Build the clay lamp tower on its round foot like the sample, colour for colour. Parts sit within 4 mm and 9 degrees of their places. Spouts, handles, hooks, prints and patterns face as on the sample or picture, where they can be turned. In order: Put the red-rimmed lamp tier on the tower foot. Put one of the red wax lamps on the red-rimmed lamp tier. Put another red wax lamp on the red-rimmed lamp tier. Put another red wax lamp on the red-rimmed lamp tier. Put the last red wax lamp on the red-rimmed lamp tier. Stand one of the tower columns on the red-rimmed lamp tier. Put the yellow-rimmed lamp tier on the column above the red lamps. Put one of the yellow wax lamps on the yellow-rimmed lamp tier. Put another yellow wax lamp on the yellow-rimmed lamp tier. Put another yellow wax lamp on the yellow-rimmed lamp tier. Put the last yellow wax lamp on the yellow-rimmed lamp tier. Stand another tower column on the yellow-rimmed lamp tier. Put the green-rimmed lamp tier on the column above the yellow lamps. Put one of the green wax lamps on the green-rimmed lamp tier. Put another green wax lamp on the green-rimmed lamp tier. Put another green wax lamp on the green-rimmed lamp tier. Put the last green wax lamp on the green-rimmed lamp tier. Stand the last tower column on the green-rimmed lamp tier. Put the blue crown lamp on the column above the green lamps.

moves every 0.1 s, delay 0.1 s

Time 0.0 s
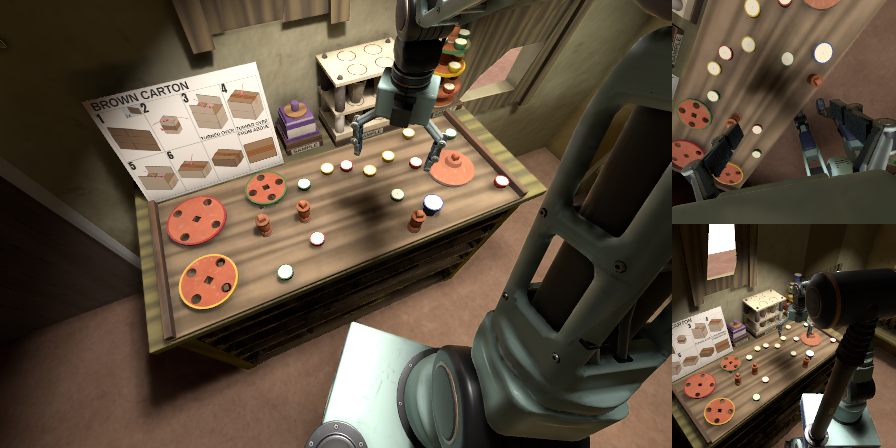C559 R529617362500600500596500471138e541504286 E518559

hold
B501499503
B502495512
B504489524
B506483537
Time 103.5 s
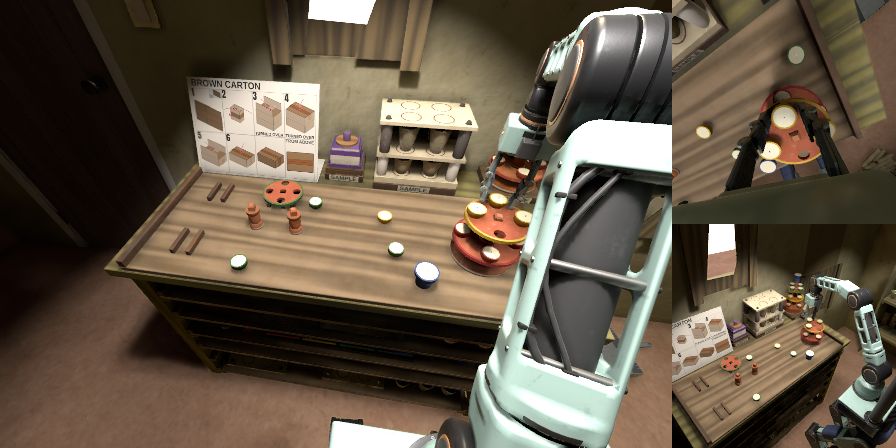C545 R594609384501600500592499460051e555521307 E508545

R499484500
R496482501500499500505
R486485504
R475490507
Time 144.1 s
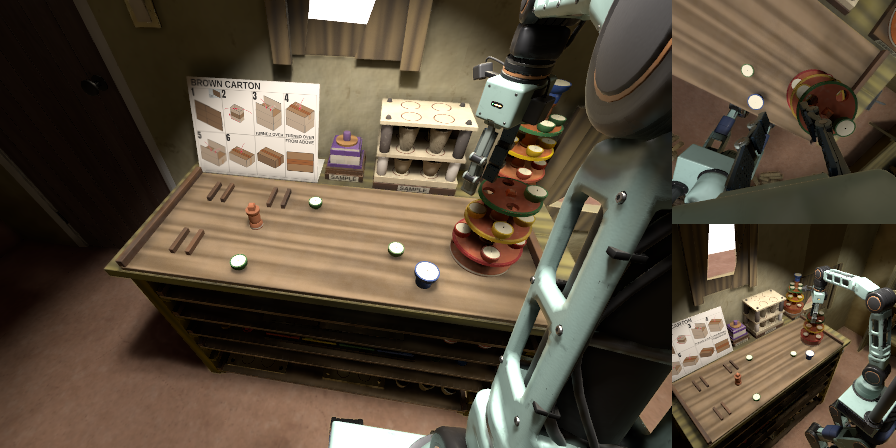C545 R566584367501600500581499559056e541506284 E508545

R450514498
R449514497
R449515497
R450516498501500501500
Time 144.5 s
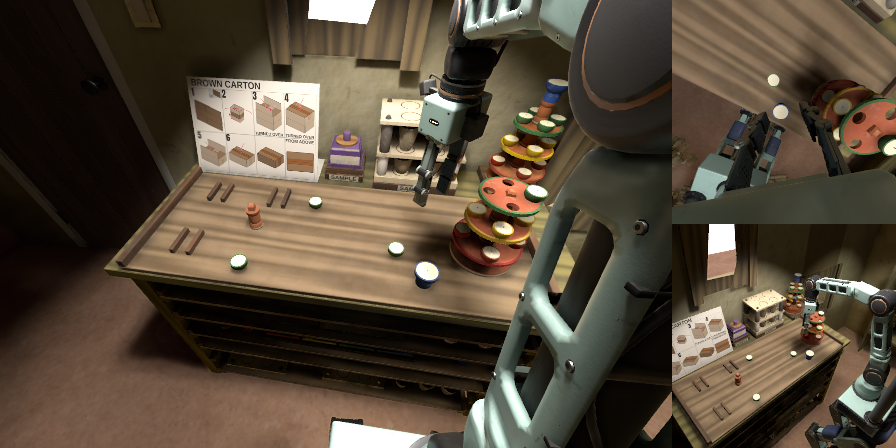C545 R544591366501600500581499559056e537505280 E508545

R449516498
R450515497
R449517497
R450517498
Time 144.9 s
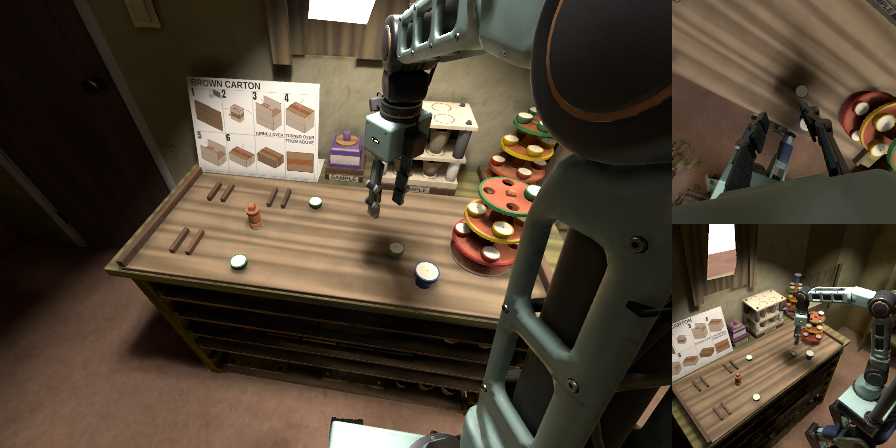C545 R522598364501600501581499559056e533505280 E508545

R450517498
R450517498
R449517497
R450517498e480507512
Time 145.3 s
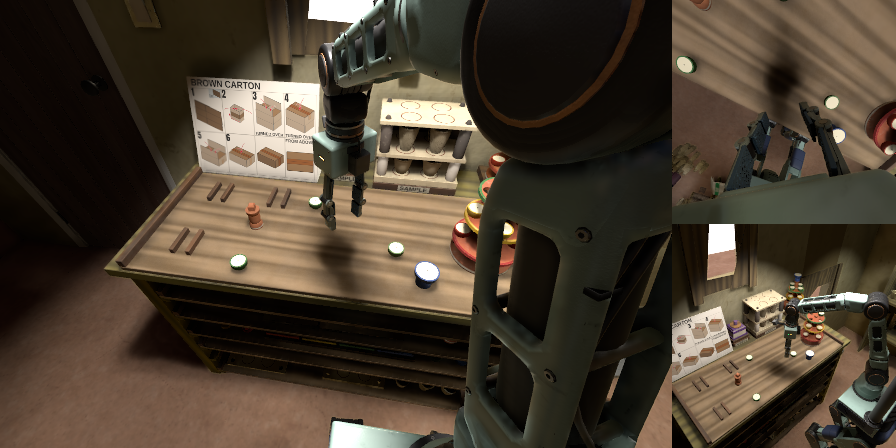C545 R500605363501600501581499559056e527506284 E508545

R450518498
R450518498
R451518497
R451518497
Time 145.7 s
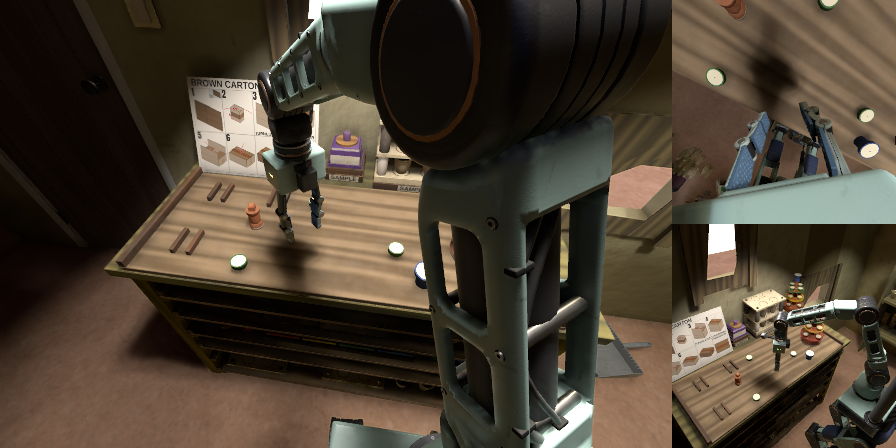C545 R476614362501600501581499559056e516512291 E508545

R450519498500500501500
R451519498
R454519498
R459517498
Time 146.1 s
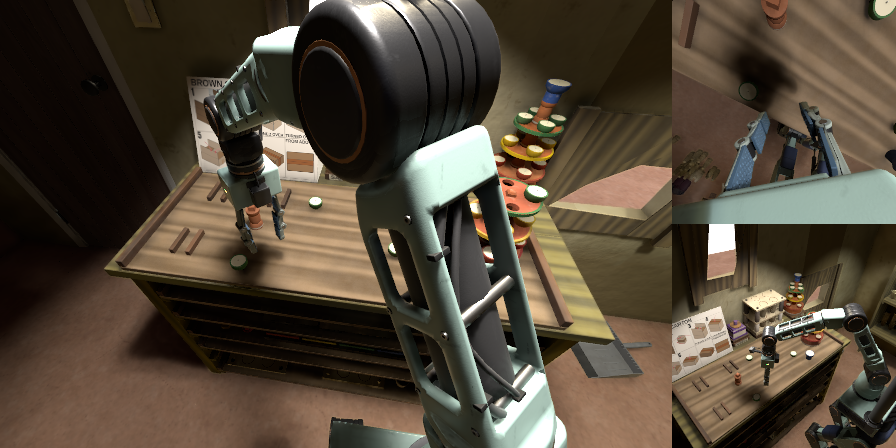C545 R457621361501600500581499559056e508517296 E508545

R463515498
R472512499
R479511499
R487508499
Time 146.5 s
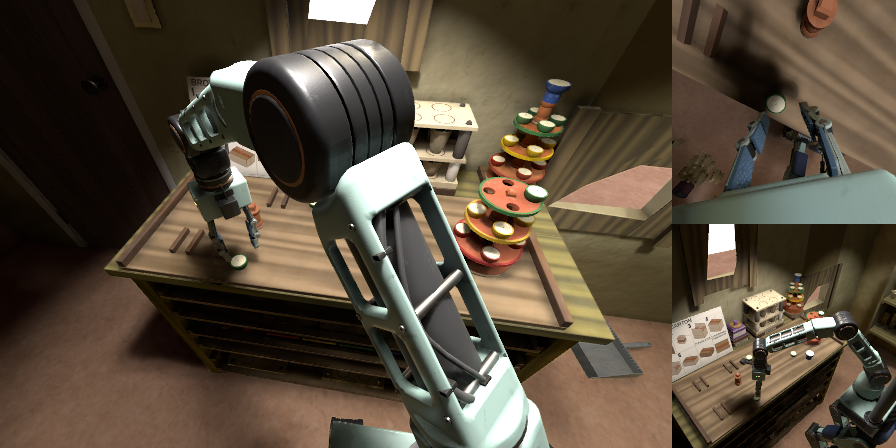C545 R443628360501600500581499559056e498524300 E508545

R493506500
R497503500
hold
hold
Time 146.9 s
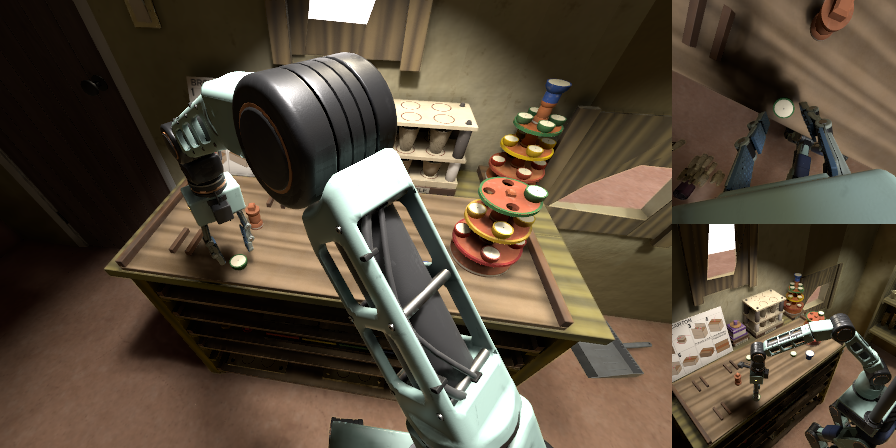C545 R440630360500600501581499559056e496526301 E508545

hold
R500503500
R500506500
R500511500
R499513500
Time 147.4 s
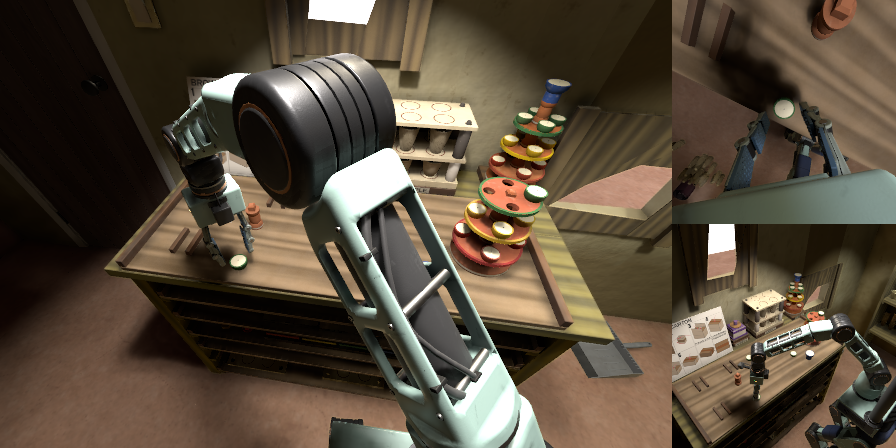C545 R440631360500600501581499559056e496526301 E508545

R499513500
R500511500
R500509500
R500507500
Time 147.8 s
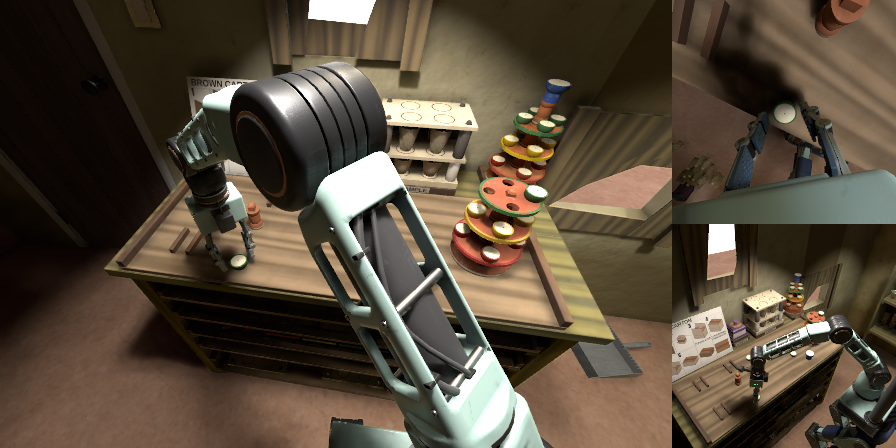C545 R439636360500600501581499559056e494528303 E508545

R500504500
R500502500500500500472
R500501500
R500501500
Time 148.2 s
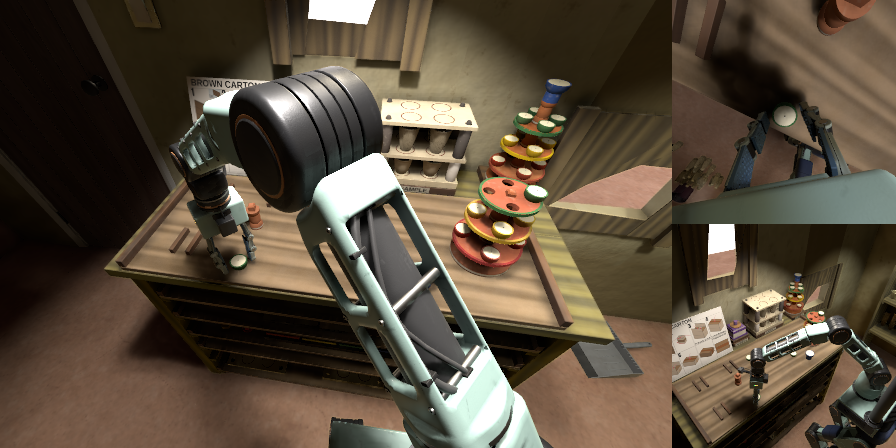C545 R439639360500600501581499559056e494529303 E508545

hold
hold
hold
hold
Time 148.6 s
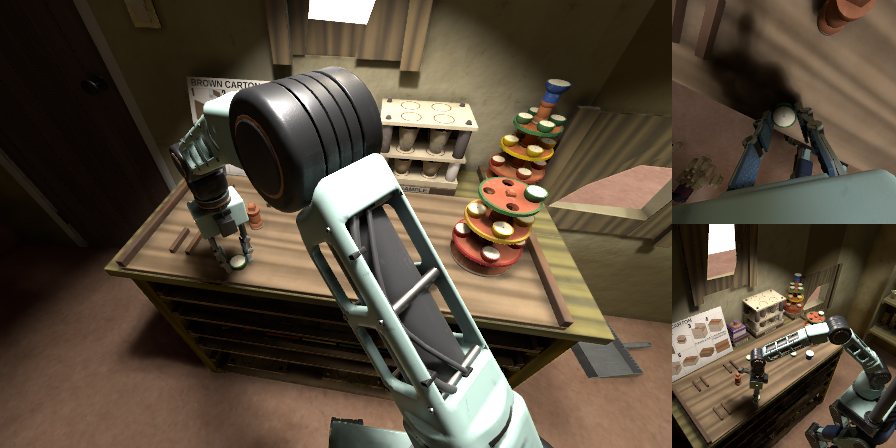C545 R439639360500600501581499559039e494529303 E508545

R500496500
R501490500
R506482501
R512478501500501500500
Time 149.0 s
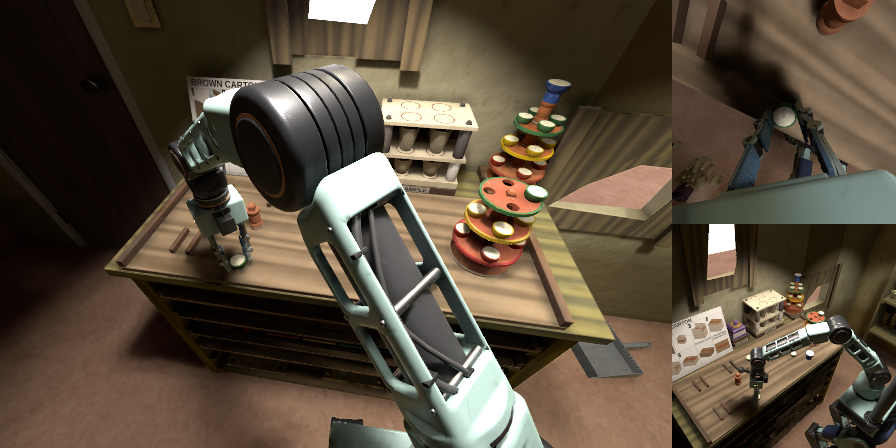C545 R440637360500600501581499559039e494528303 E508545

R524475502
R535475504
R543476505500501500500
R546478504
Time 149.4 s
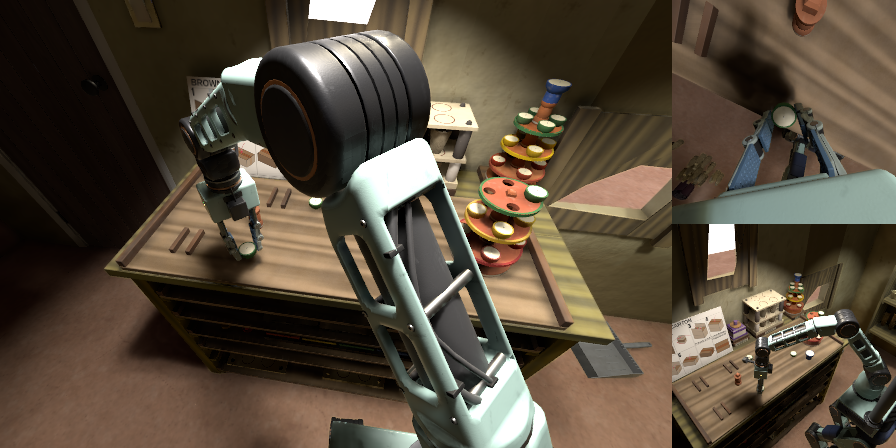C545 R449627361500600501581499559039e502521299 E508545

R548479504
R548480505499501499500
R548480505
R549481505500501499500
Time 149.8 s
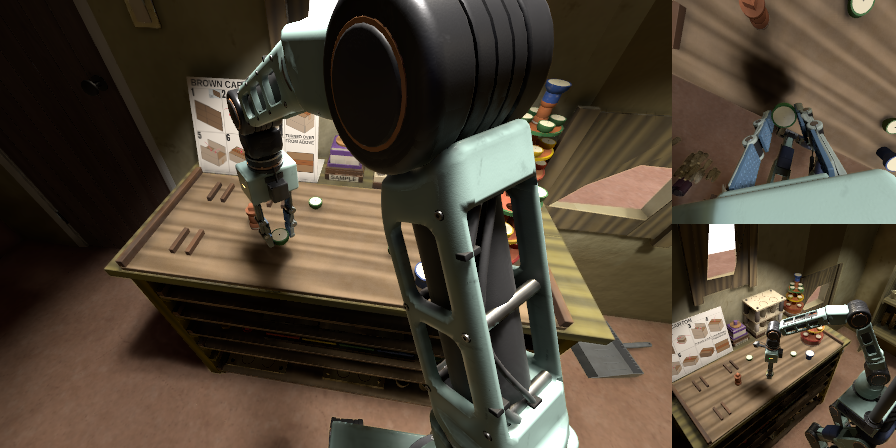C545 R470617363500600501582500557039e513514294 E508545

R549481505
R549482505500501500500
R548483505
R548483505500501499500
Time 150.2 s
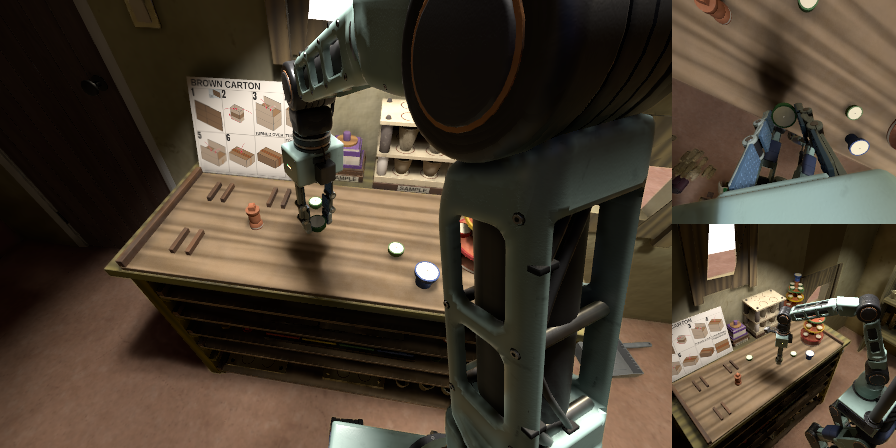C545 R491609365500600501583500556039e523509288 E508545

R549483505499501499500
R548483504499501499500
R550483505
R550483505500501499500
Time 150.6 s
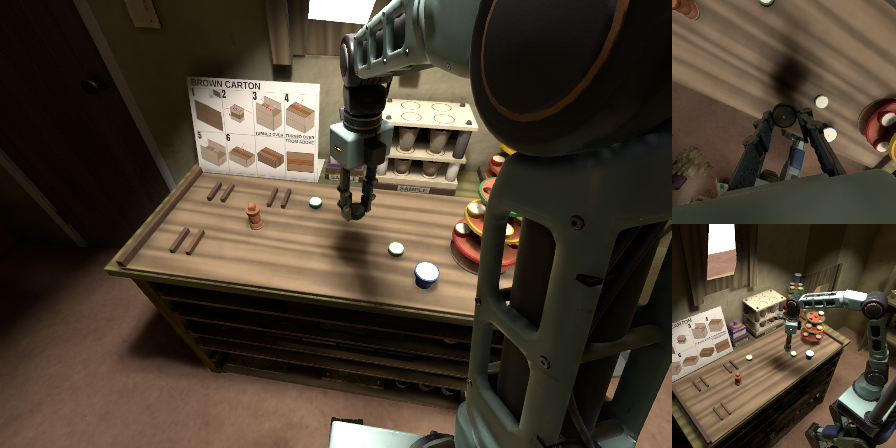C545 R512602367500600500583500555039e529507285 E508545

R549484505
R549484505500501500500
R550485505
R550485505500501499500
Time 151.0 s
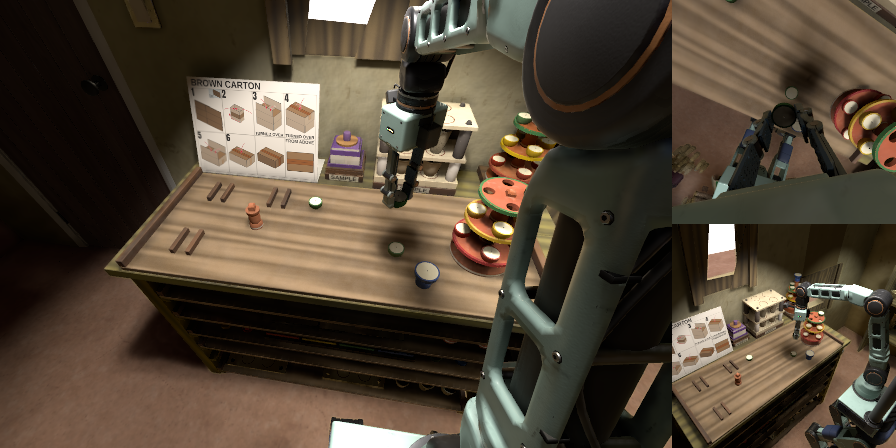C545 R534595370500600500584500554039e535506284 E508545

R549486505500501499500
R549487505e507503509
R549488505500501500500
R547489505
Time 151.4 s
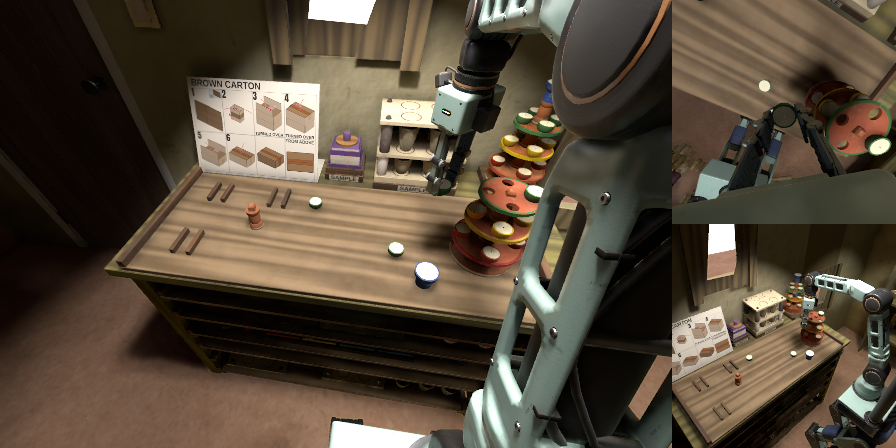C545 R556588372500600500585500553039e539507286 E508545

R543491504500501499500
R537494504500501499500
R529499503
R522503502
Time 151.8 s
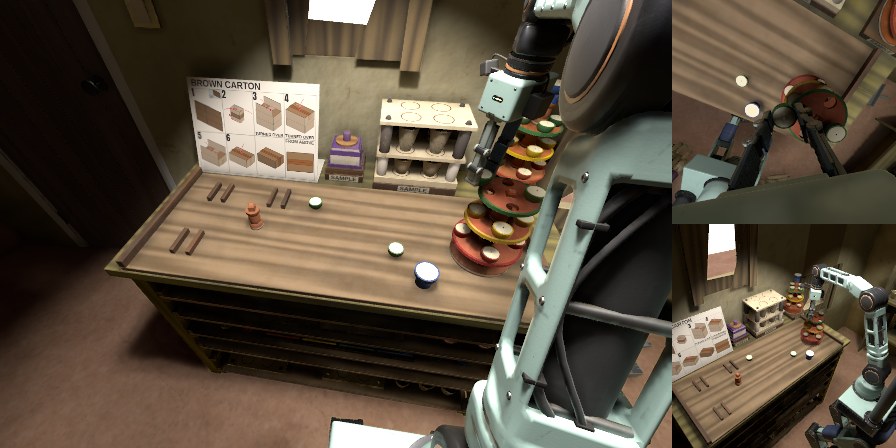C545 R574584374500600500585500552038e544510292 E508545

R513505501
R504505501
R500504500
hold
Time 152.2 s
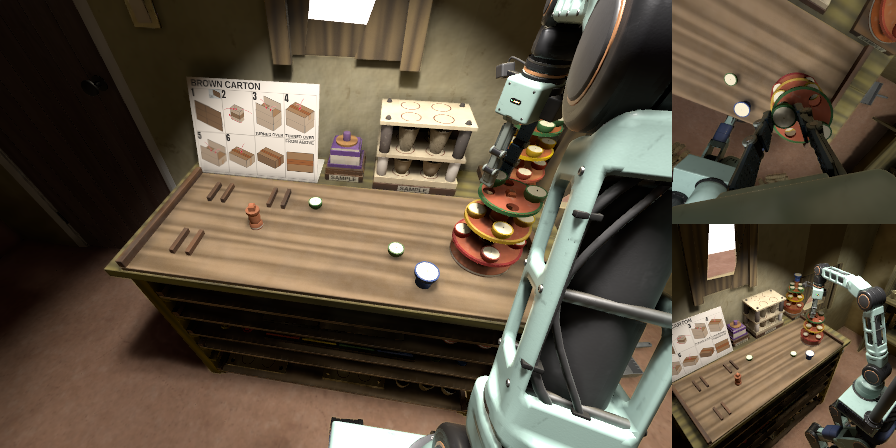C545 R580586375500600500585500552038e546511294 E508545

hold
hold
R500502500
R500504500
R500507500
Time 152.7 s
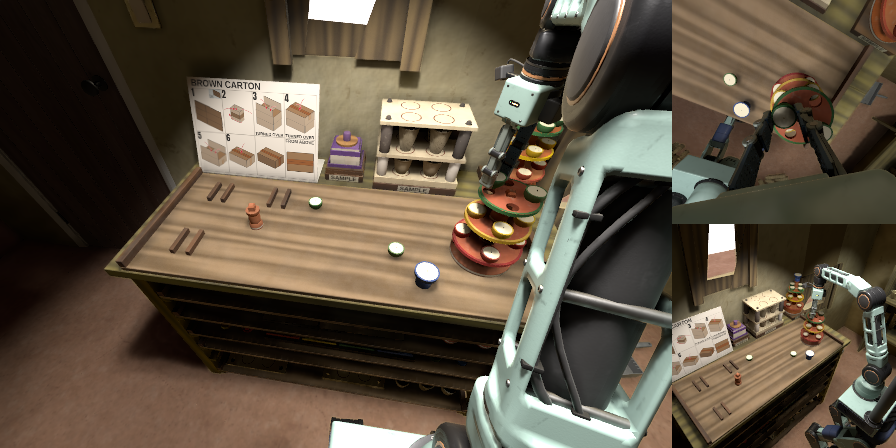C545 R580587374501600500585499552038e546511294 E508545

R500508500
R499508500
R499507500
R500506501
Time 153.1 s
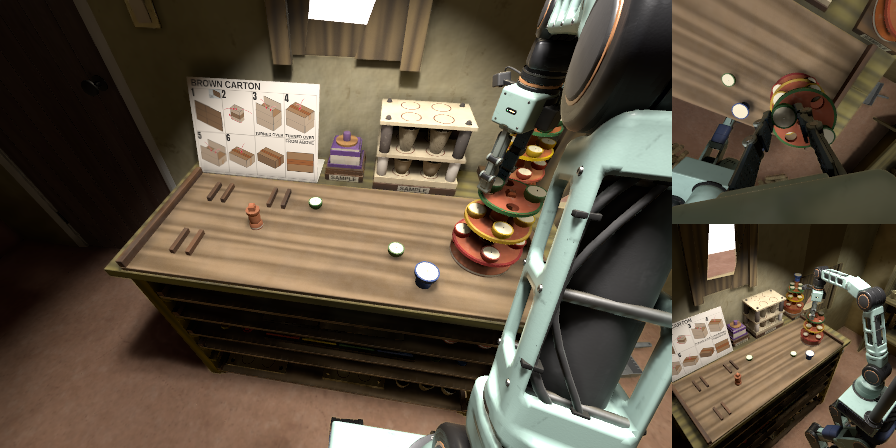C545 R580590374501600500585500552038e546511294 E508545

R500505500
R500503500
R500501500
hold
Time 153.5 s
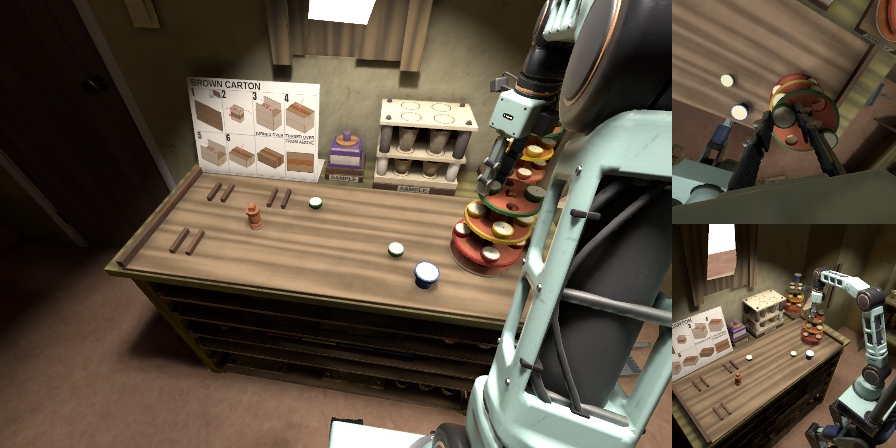C545 R580592375501600500585499552038e546511295 E508545

hold
R500501500500500500513
hold
hold
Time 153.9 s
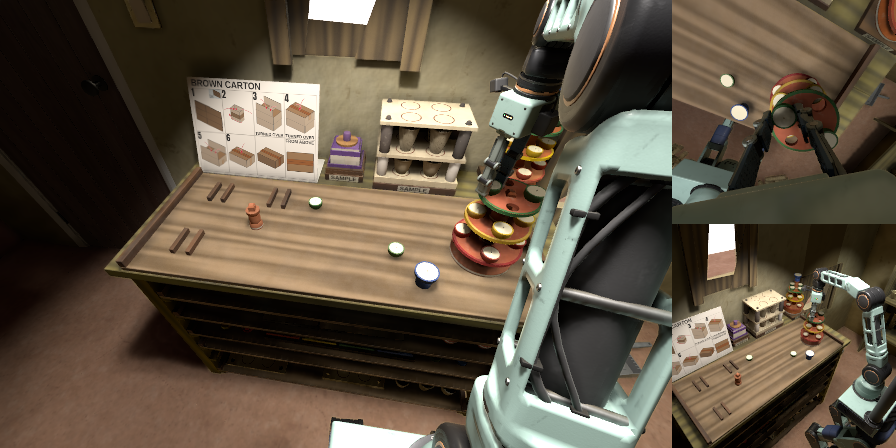C545 R580592375501600500585499552040e546511295 E508545

hold
hold
hold
R500495500
R500490500
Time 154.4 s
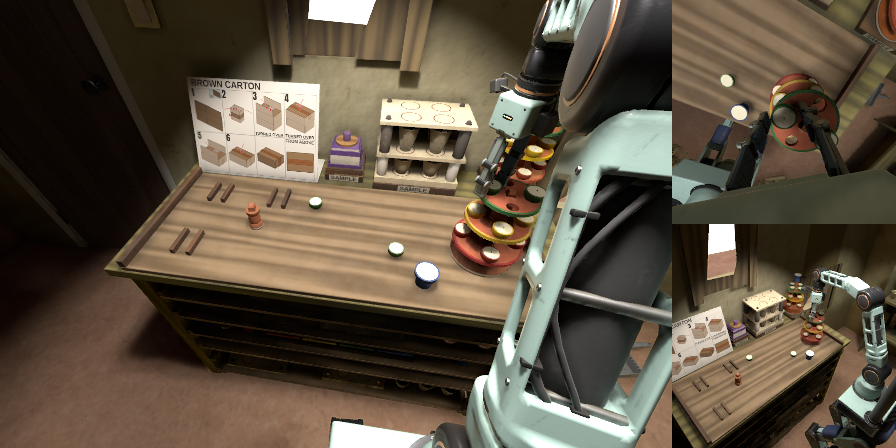C545 R580592375501600500585499552052e546511295 E508545

R499483500501501500500
R497480501501501500505
R489484504500501500500
R480491509500502501500
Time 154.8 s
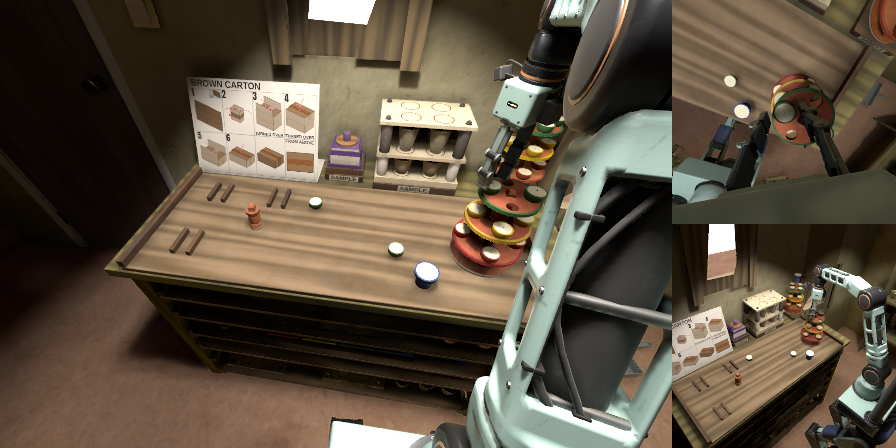C545 R580586375501600501586499551052e546510293 E508545

R469499514501502501500
R462505517502502500500
R456510519502503500500
R454512520502504501500
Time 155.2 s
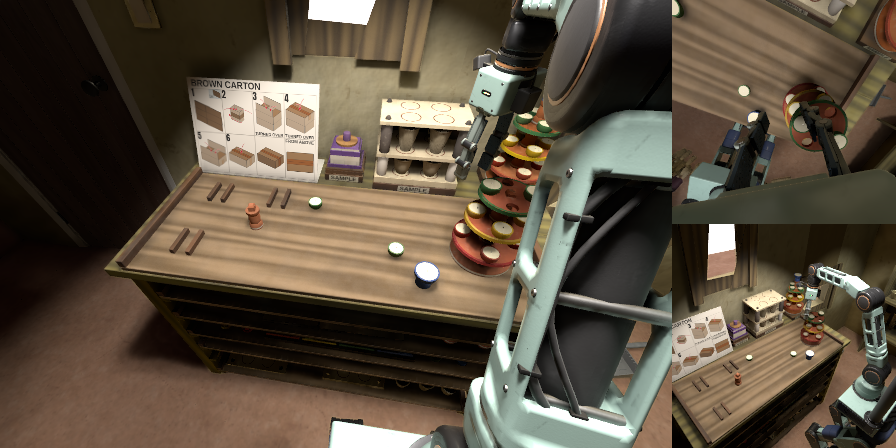C545 R567585380500600502587499549057e542511295 E508545

R455514520502503501500
R454515520502503501500
R454515520502503501500
R455516519502503502500
